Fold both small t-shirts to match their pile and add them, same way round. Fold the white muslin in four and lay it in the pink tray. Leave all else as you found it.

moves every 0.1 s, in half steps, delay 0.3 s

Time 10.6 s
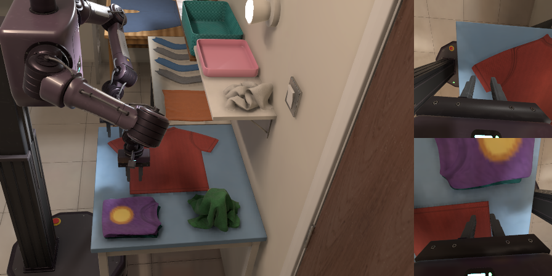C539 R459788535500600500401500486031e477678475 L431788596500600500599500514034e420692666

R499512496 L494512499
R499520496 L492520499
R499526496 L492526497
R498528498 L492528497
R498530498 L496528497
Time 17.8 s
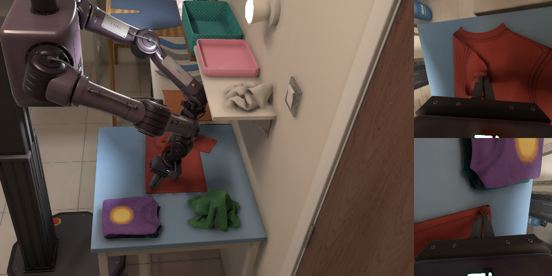C539 R475797537454589493412453487003e477685495 L486797603454588493587547512002e458689613

hold
hold
R498498498500500500507 L492496499500500500510
R498496498500500500515 L492492499500500500516
R498494500 L494492501
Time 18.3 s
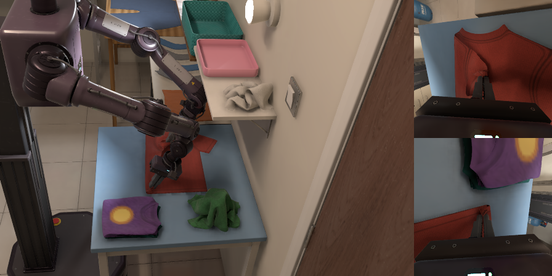C539 R475797537454589493412454487003e477685495 L485797604454588493587547512002e458689615

R498494500500500500519 L494494501500500500520
R498494500 L496494499
R500496500500500500512 L498492500500498500504
R502496500 L498494500
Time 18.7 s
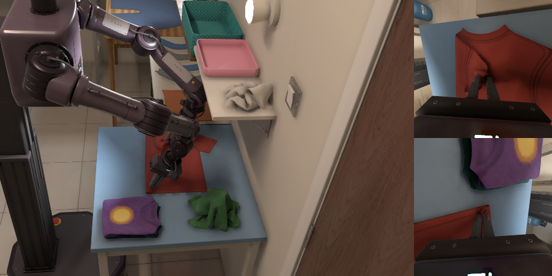C539 R475796537454589493412453488014e478684495 L485796604454588493587547512022e458688616

R502496500 L498494502500500500500
hold
L496496499
hold
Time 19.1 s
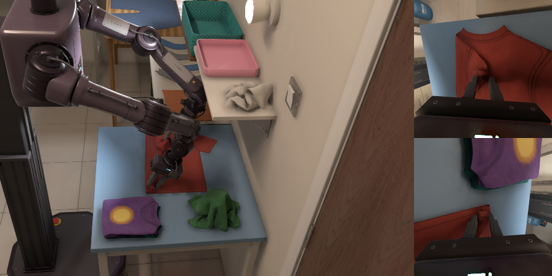C539 R476796537454588493412453488026e478684495 L486796604454588493587547513026e458688615

hold
hold
hold
hold
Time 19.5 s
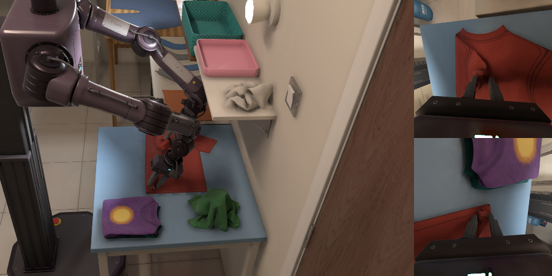C539 R476796537454588493412453488026e478684495 L486796604454588493587547513026e458688614

R496498499
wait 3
R506498501 L500496502
R514496502500500498503 L510496504500500498503
R522494503501500496503 L520492503501500496500
R526492502501500496500 L526490504501500494505e500498472
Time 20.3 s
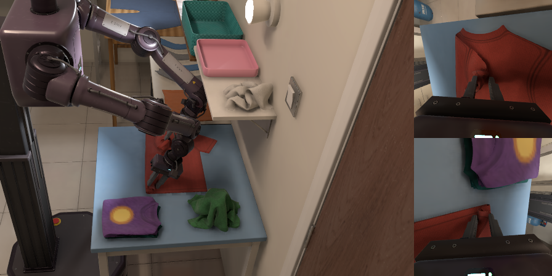C539 R476796537454588493412453488026e478684495 L486796604453588493587547513026e458688613

R528488502501500492500 L526486504501500492500
R528486504502500488500 L519484505502500488500
R526482504502500484500 L516484504502500484500
R524476504503500480500 L515478506503500480500
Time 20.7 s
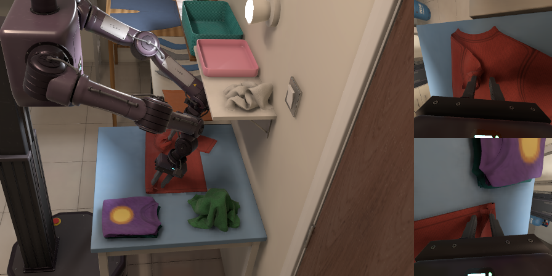C539 R482795538456590493411456487029e478682497 L492795605456590494589544513031e459688608

R520472503503500478500 L514472504503500478500
R518468503503500478503 L514470502503500478503
R494504497499500504500 L496496497500500500500
hold
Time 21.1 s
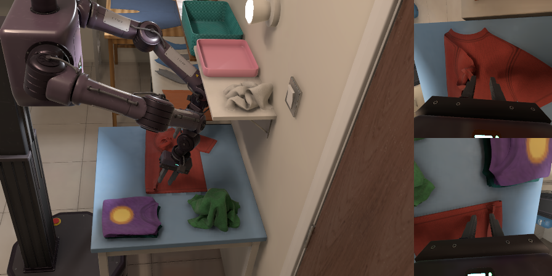C539 R488790539468595495406468487029e480677491 L497791606468595496594533514031e459681623

hold
hold
hold
hold
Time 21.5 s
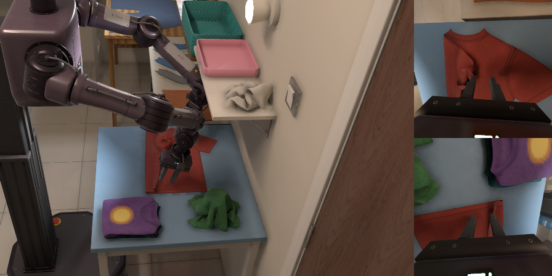C539 R488790539469595495406468486032e479678492 L497791606468595496594533514034e459681622

R494496499501500496497 L490498498501500494500
R492496499501500494495 L484494496502500488492
R488496500502500490500 L475490490503500482500
R484494500502500488500 L470490485503500478486
R484494501502500486500 L466490485502500476500
